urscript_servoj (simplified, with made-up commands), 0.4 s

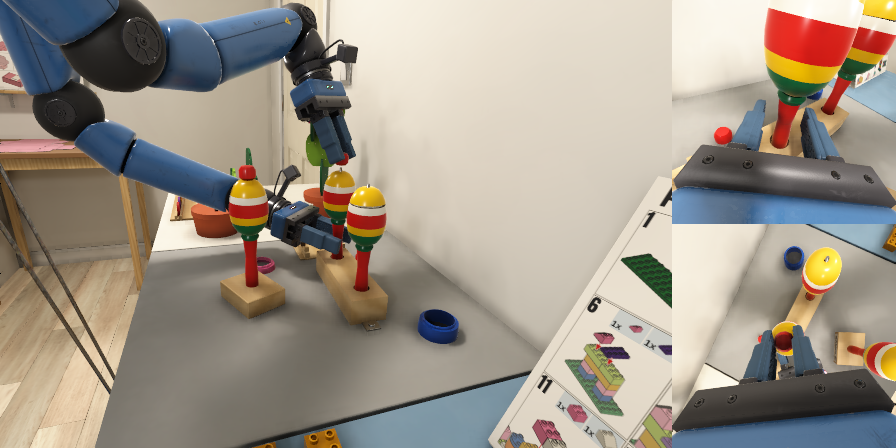R joints -41 36 71 -29 -107 -94, 560 68 235, 28 -38 -88, -80 -60 1, 24. L joints 0 2 63 101 -43 65, 564 65 77, 72 -67 -19, -69 -73 0, 46. Torso joints 785. Base. Camera 347 -536 339, 31 89 -34, 95 -31 4
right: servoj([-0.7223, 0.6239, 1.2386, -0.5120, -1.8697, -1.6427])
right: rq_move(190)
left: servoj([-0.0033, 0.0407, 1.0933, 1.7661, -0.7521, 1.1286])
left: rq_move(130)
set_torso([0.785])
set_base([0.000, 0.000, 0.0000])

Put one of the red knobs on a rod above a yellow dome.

right: servoj([-0.7231, 0.6228, 1.2167, -0.5082, -1.8498, -1.6300])
right: rq_move(252)
left: servoj([-0.0039, 0.0383, 1.0981, 1.7635, -0.7510, 1.1326])
left: rq_move(238)
